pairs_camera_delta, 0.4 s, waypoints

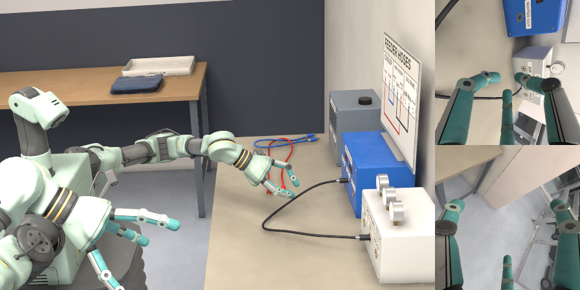R -121 186 1008, 82 52 24, 22 12 -97, 142, tips 0 -82 147, 71 41 147, -71 41 147. L 211 129 1706, 84 53 12, 53 -85 1, 28, tips 0 22 147, 19 -11 147, -19 -12 147. Base. Camera 880, -6 -93 -36

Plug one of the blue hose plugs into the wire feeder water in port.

R: position x=+0 y=+0 z=+0 | L: position x=-11 y=-7 z=+16 rotation rx=+1.0 ry=-0.6 rz=+0.5 grip=-1 index index_x=+0 index_y=+0 index_z=+0 middle middle_x=+0 middle_y=+0 middle_z=+0 | base forward=+0 left=-1 turn_left=+0.0
